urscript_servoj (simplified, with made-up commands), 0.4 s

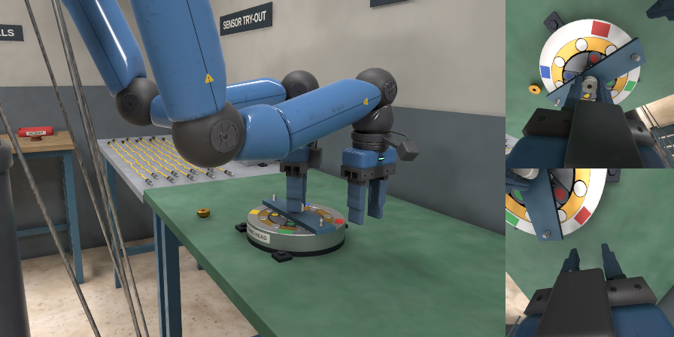R joints 1 8 98 0 -105 -94, 483 -221 934, 0 0 -100, 100 6 0, 44. L joints -42 17 84 0 -101 -9, 423 -92 930, 0 0 -100, -78 -63 0, 29. Torso joints 799. Base. Camera -86 -719 1188, 53 82 -23, 84 -54 0
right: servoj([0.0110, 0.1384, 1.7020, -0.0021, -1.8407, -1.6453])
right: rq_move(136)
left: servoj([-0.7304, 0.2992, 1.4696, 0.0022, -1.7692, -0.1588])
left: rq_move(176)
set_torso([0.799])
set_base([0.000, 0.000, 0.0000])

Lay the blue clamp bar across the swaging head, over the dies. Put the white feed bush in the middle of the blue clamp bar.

left: servoj([-0.7307, 0.2977, 1.4587, 0.0028, -1.7564, -0.1584])
left: rq_move(136)
set_base([0.000, 0.000, -0.0001])
